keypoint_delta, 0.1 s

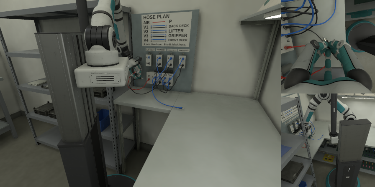R -27 331 1187, 44 89 -10, -89 43 -13, 11, tips 0 -13 147, 13 -4 146, 8 11 147, -8 11 147, -12 -4 147. Base. Camera 530, -1 37 93, 100 2 0

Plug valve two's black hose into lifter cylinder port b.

R502484510500500518510496511t500500500i500500500m486497494r518496491l501500500
